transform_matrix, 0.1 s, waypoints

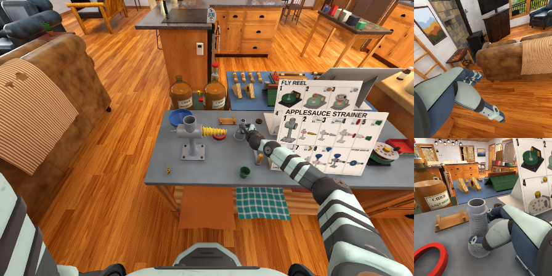R 710 -187 61, 56 52 -64, 69 -72 0, 35, tips 13 16 104, 20 62 105, 5 64 105, -8 35 48. L 406 444 571, 40 28 -87, 57 -82 0, 81, tips 13 10 103, 18 -89 104, 3 -89 105, -11 -90 102. Base. Head 0 50. Camera 132 -1 679, 64 0 -77, 0 -100 0
right matrix: 0.464 0.690 0.556 0.710 0.447 -0.724 0.525 -0.187 0.764 0.005 -0.645 0.061; gripper: 0.035; thumb: 0.013 0.016 0.104; index: 0.020 0.062 0.105; middle: 0.005 0.064 0.105; ring: -0.008 0.035 0.048
left matrix: 0.718 0.569 0.402 0.406 0.495 -0.823 0.280 0.444 0.489 -0.002 -0.872 0.571; gripper: 0.081; thumb: 0.013 0.010 0.103; index: 0.018 -0.089 0.104; middle: 0.003 -0.089 0.105; ring: -0.011 -0.090 0.102
base: 0.000 0.000 0.000
head: 0.000 0.872

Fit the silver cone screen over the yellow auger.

right matrix: 0.466 0.693 0.550 0.710 0.449 -0.721 0.529 -0.187 0.763 0.000 -0.647 0.061; gripper: 0.020; thumb: 0.016 0.046 0.094; index: 0.019 0.047 0.101; middle: 0.005 0.050 0.101
left matrix: 0.717 0.569 0.403 0.406 0.495 -0.823 0.279 0.444 0.490 -0.001 -0.872 0.571
